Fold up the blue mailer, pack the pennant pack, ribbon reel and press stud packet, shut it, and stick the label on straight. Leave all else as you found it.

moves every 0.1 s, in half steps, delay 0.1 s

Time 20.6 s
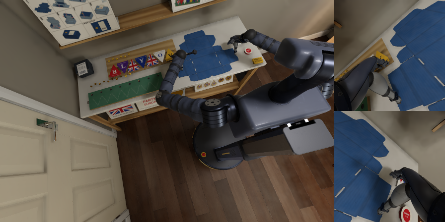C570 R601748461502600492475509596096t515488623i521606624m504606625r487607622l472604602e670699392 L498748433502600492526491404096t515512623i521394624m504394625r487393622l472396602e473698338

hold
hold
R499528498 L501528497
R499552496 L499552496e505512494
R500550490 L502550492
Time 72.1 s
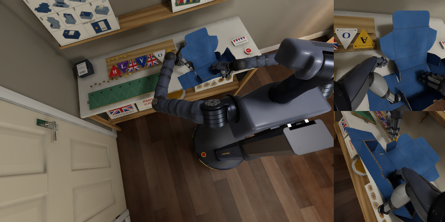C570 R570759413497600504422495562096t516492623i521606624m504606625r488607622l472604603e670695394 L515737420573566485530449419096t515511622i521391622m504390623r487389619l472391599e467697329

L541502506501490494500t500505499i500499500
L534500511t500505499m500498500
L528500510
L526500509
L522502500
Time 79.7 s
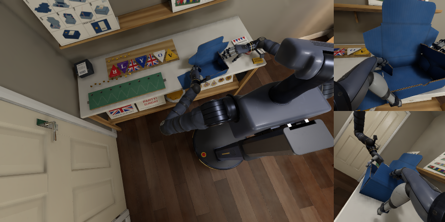C570 R590742431437577486425436484096t516488623i522606624m504606625r488607622l472604603e681701384 L538749406552574542543520412096t515517620i521389622m504389623r487389619l472392599e477716299

Rm500501500 Lt500499501i495510503
hold
Li495511503
Lm502495498
Lt501499500
hold
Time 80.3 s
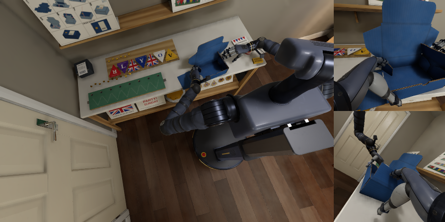C570 R590742431437577486425436484096t516488623i521606624m504606625r488607622l472604603e681701384 L538749406552574542543520412096t515517621i521389621m504389623r487389619l472392599e477716299

hold
Li495510503
Lm502494499
Lt500496501i498504501m500498500r500505502l500504503
Rm501501500 Lt500483504i499508503m500503501
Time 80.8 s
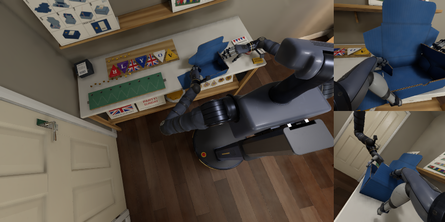C570 R590742431437577486425436484096t516488623i521606624m504606625r488607622l472604603e681701384 L538749406552574542543520412096t516516621i521390621m504389623r487389619l472392599e477716299

Lt500470505i499515504m500508501
Lt500468503i498518504m500509501
Li498517504
Lt501480500i499519503m500516502r500506500l500504502
Lt500522499i500495500m500505502r500509500l500505503
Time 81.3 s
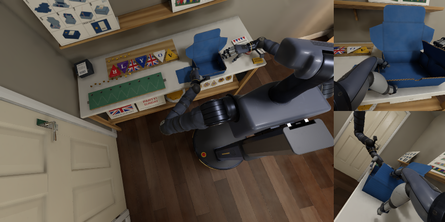C570 R589742431437577486425436484096t516488623i521606624m505607625r488607622l472604603e681701384 L538751406552575541544518412064t515482625i521407626m504399624r487393621l472396602e477716299

Rm499500500 Lt500534497i500486499m500493501r500501501l500499500
R500500500 Lt500537493i501482496m500485499r500494500l500495497
Rm499499500 Lt500516496
Lt500503499i500496499m500496499
Lt500497501
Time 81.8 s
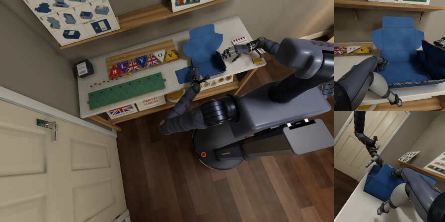C570 R590742431437577486425436484096t515487623i521606624m504607625r488607622l472604603e681701384 L538751406552575540544518412096t515517621i521394623m504392625r487392621l472396602e476716299

hold
L501498497
L501498497500498500500
Rm501500500
hold
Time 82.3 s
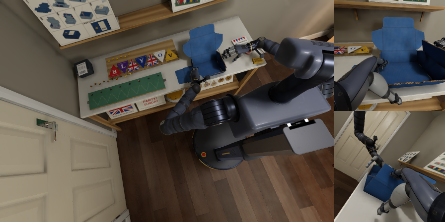C570 R590742431437577486425436484096t515487623i521606624m504606625r488607622l472604603e681701384 L538750406552575541544517412096t516514622i521393624m504392624r488392621l472395602e477716299

hold
hold
hold
L502498499
Rm499500500 L503498498
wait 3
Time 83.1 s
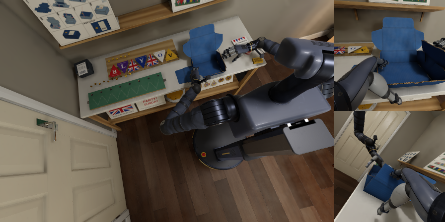C570 R590742431437577486425436484096t515487623i521606624m504606625r488607622l472604603e681701384 L538750406551575541544517412096t516514622i521393624m504392624r488392621l472395602e477716299

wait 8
Rm501501501
hold
hold
hold
Rm500499499
Rm499499499
hold
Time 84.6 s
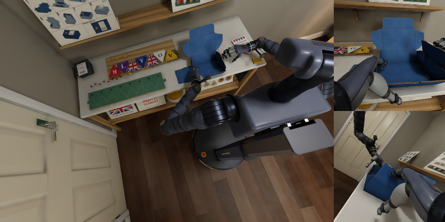C570 R590742431437577486425436484096t515487623i521606624m505607626r488607622l472604603e681701384 L538750406551575541544517412096t516514622i521393624m504392624r488392621l472395602e477716299

hold
hold
hold
hold
hold
hold
hold
hold
hold
hold
Rm500501500
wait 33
R523498501 L501476497
R547496505 L501450494
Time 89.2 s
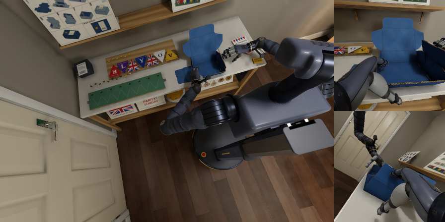C570 R590742431437577486425436484096t515487623i521606624m504607625r488607622l472604603e681701384 L538750406552575541544517412096t516514622i521393624m504392624r488392621l472395602e477716299

R555494506 L501440494
R554492504 L500442493498502501500
R556488503499502498500 L493448493495510503500
R553482503501504494500e539474486 L484456494491518508500
R544472497503512486500e553460481 L479470495487524513500
